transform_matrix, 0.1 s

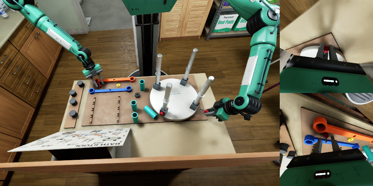R 339 -373 45, 37 20 -91, -46 89 0, 32. L 631 258 63, -28 -32 -91, 76 -65 0, 18. Base. Camera 916 -107 766, -54 0 -84, 8 100 -5
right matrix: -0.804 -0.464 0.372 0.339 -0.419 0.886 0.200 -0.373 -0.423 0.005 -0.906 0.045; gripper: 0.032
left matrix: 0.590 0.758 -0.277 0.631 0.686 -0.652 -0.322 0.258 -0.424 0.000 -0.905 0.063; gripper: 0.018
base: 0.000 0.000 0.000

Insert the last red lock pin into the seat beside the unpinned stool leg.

right gripper: 0.007
left gripper: 0.000
